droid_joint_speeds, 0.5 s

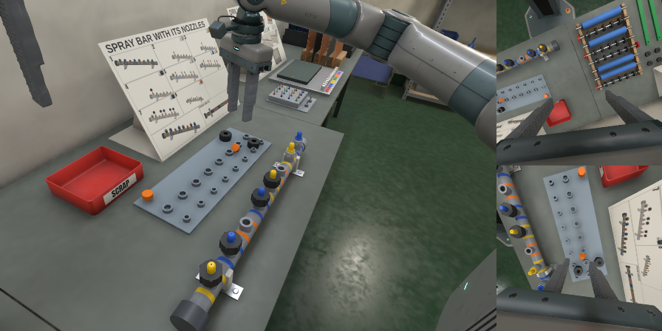R joints 94 42 -81 95 -86 101 -25, 634 -258 142, -1 1 -100, 98 -20 -1, 48. L joints 126 37 -103 91 -62 98 -126, 593 221 319, 0 0 -100, 0 100 0, 128. Torso joints 556. Base. Camera 243 244 470, 45 -65 -61, -77 -63 10

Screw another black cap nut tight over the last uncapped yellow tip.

[-0.14, -0.09, -0.07, -0.41, -0.15, -0.16, -1.05, 0.62, 0.00, 0.00, 0.00, 0.01, 0.00, 0.00, 0.00, 0.00, 0.002, 0.000, 0.000, 0.000]
